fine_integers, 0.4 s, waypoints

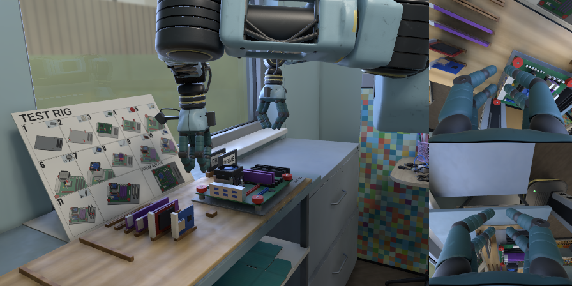R 501 -280 136, 0 13 -99, -100 2 0, 17, tips 19 -17 131, 19 16 132, -19 17 131, -19 -17 131. L 480 166 118, -2 0 -100, 37 -93 0, 11, tips 19 14 131, 19 -14 131, -19 -14 131, -19 14 131. Base. Camera -5 783 342, 56 -80 -22, -82 -56 -5
50122,-27971,13573,-21259,21781,1473,1715,1850,-1698,13064,1857,1637,13160,-1857,1716,13124,-1857,-1704,13125,48020,16624,11776,-30852,-5853,244,1130,1873,1398,13118,1857,-1352,13118,-1857,-1376,13091,-1857,1368,13104,0,0,0

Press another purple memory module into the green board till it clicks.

50124,-27955,13553,-21264,21788,1484,1687,1840,-1641,13146,1857,1600,13094,-1857,1759,13133,-1857,-1695,13130,50083,23436,11737,-26568,-16712,135,1123,1874,1362,13148,1857,-1385,13129,-1857,-1411,13102,-1857,1380,13099,-3,6,2
